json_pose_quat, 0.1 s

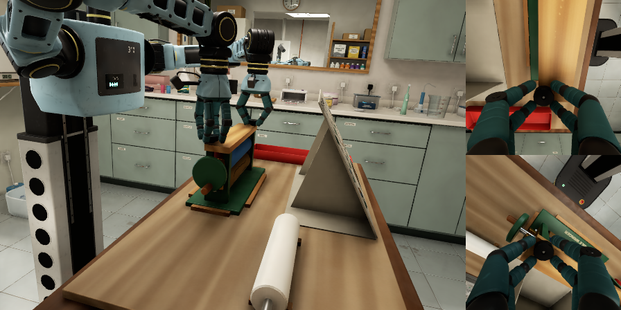R 438 -130 183, 1 0 -100, -60 80 0, 22, tips 18 -19 131, 19 19 131, -19 18 131, -19 -19 131. L 476 130 183, 0 0 -100, -100 -2 0, 20, tips 19 18 131, 19 -19 131, -19 -19 131, -19 18 131. Base. Camera 666 -779 340, -25 93 -28, 96 28 6
{"right": {"position": [0.438, -0.130, 0.183], "rotation": [0.004, -0.319, 0.948, -0.001], "gripper": 0.022, "thumb": [0.018, -0.019, 0.131], "index": [0.019, 0.019, 0.131], "middle": [-0.019, 0.018, 0.131], "ring": [-0.019, -0.019, 0.131]}, "left": {"position": [0.476, 0.130, 0.183], "rotation": [0.001, -0.714, 0.701, 0.000], "gripper": 0.020, "thumb": [0.019, 0.018, 0.131], "index": [0.019, -0.019, 0.131], "middle": [-0.019, -0.019, 0.131], "ring": [-0.019, 0.018, 0.131]}, "base": [0.000, 0.000, 0.000]}

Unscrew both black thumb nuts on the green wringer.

{"right": {"position": [0.438, -0.131, 0.184], "rotation": [0.003, -0.010, 1.000, -0.002], "gripper": 0.012, "thumb": [0.018, -0.014, 0.131], "index": [0.019, 0.014, 0.131], "middle": [-0.019, 0.012, 0.131], "ring": [-0.019, -0.014, 0.131]}, "left": {"rotation": [0.001, -0.458, 0.889, 0.000], "gripper": 0.012, "thumb": [0.019, 0.014, 0.131], "index": [0.019, -0.014, 0.131], "middle": [-0.019, -0.013, 0.131], "ring": [-0.019, 0.013, 0.131]}}
